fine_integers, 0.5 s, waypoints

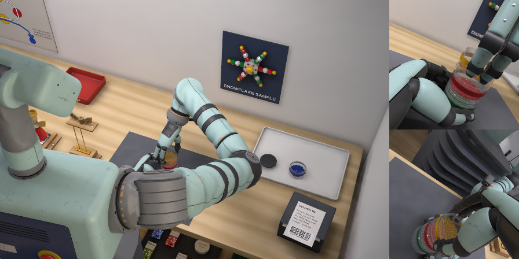R 404 -145 81, 0 0 -100, -87 50 0, 41, tips 14 12 105, 18 65 105, 3 66 105. L 405 -139 19, 18 -92 -34, -98 -19 -1, 43, tips 14 -12 104, 19 -67 105, 3 -68 105. Base. Camera -420 -426 1154, 65 16 -74, 23 -97 -1
40393,-14478,8097,-15747,27124,15,4136,1379,1157,10451,1784,6460,10521,311,6646,10536,40524,-13911,1948,16181,-13418,11460,4278,1443,-1240,10447,1939,-6711,10542,325,-6845,10526,0,0,0

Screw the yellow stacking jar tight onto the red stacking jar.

40333,-14303,8060,-9344,29946,9,2692,1382,2801,10167,1669,5487,10329,345,5959,10348,40555,-13936,1794,16195,-13399,11436,2760,1517,-5037,9150,1672,-4189,9863,316,-5322,10143,-6,-1,0
